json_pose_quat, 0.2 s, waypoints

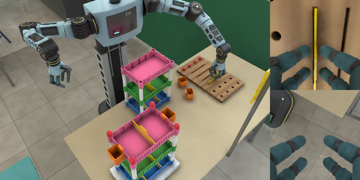R 235 -447 325, 0 0 -100, 55 -84 0, 23, tips 19 -20 131, 19 20 131, -19 20 131, -19 -20 131. L 481 491 38, 0 0 -100, -99 -10 0, 11, tips 19 14 131, 19 -13 131, -19 -14 131, -19 14 131. Base. Camera 1152 -543 1144, -59 34 -74, 54 84 -5
{"right": {"position": [0.235, -0.447, 0.325], "rotation": [0.002, -0.958, -0.287, -0.001], "gripper": 0.023, "thumb": [0.019, -0.020, 0.131], "index": [0.019, 0.020, 0.131], "middle": [-0.019, 0.020, 0.131], "ring": [-0.019, -0.020, 0.131]}, "left": {"position": [0.481, 0.491, 0.038], "rotation": [0.000, 0.742, -0.670, -0.001], "gripper": 0.011, "thumb": [0.019, 0.014, 0.131], "index": [0.019, -0.013, 0.131], "middle": [-0.019, -0.014, 0.131], "ring": [-0.019, 0.014, 0.131]}, "base": [0.000, 0.000, 0.000]}

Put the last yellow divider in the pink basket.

{"right": {"gripper": 0.024}, "left": {"gripper": 0.005, "thumb": [0.019, 0.010, 0.131], "index": [0.019, -0.008, 0.131], "middle": [-0.019, -0.009, 0.131], "ring": [-0.019, 0.010, 0.131]}}
